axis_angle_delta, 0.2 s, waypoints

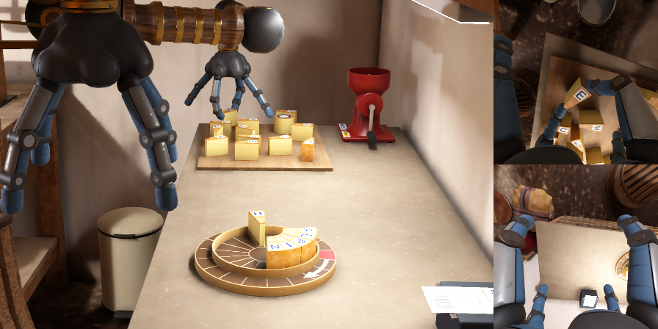R 757 -198 311, 0 0 -100, 0 100 0, 195, tips 0 -110 179, 109 0 179, 0 109 179, -109 0 179. L 24 864 64, 0 0 -100, -18 98 0, 55, tips 0 38 178, 138 0 164, 0 -37 178, -138 0 164. Base. Camera 1370 -680 573, -60 73 -31, 77 64 1

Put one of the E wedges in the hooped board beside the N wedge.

right position: 0.0 0.0 0.0; rotation: 0.77 -0.64 -0.04 0.1; ring: 0.0 0.0 0.0
left position: -0.1 -0.1 3.1; gripper: 4.0; thumb: 0.0 -0.8 -0.3; index: -0.8 0.0 0.5; middle: 0.0 1.0 -0.4; ring: 0.8 0.0 0.5
base: 0.0 0.0 0.0
